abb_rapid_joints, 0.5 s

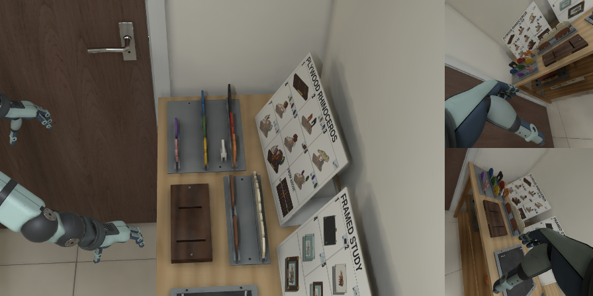R joints 156 -14 -45 125 -45 -4 -11, 455 -308 258, 0 0 -100, 100 0 0, 81, tips 13 -10 103, 18 89 104, 3 90 105, -11 90 102. L joints 151 22 62 125 63 -8 9, 435 85 296, 0 0 -100, -100 0 0, 81, tips 13 10 103, 18 -89 104, 3 -89 105, -11 -90 102. Torso joints 727. Base. Camera 186 -1076 1522, 38 53 -76, 82 -58 1
T_ROB_R: MoveAbsJ [155.5,-14.2,-44.6,125.3,-44.6,-3.7,-11.1], vmax, fine, tool0;
T_ROB_R: g_MoveTo 80.6;
T_ROB_R: Set_thumb [12.5,-10.3,103.3];
T_ROB_R: Set_index [17.8,89.0,104.3];
T_ROB_R: Set_middle [3.3,89.6,105.3];
T_ROB_R: Set_ring [-10.6,89.9,102.2];
T_ROB_L: MoveAbsJ [151.1,22.1,62.2,124.8,62.7,-8.4,9.3], vmax, fine, tool0;
T_ROB_L: g_MoveTo 80.6;
T_ROB_L: Set_thumb [12.6,10.3,103.3];
T_ROB_L: Set_index [17.7,-89.0,104.3];
T_ROB_L: Set_middle [3.4,-89.5,105.3];
T_ROB_L: Set_ring [-10.6,-90.1,102.1];
Set_torso [726.6];
Set_base [0.0,0.0,0.0];

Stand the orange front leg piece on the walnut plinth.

T_ROB_R: MoveAbsJ [155.7,-14.2,-44.7,125.5,-44.7,-3.7,-11.3], vmax, fine, tool0;
T_ROB_L: MoveAbsJ [151.3,22.0,62.3,125.0,62.8,-8.5,9.5], vmax, fine, tool0;
Set_base [115.0,18.1,-12.6];
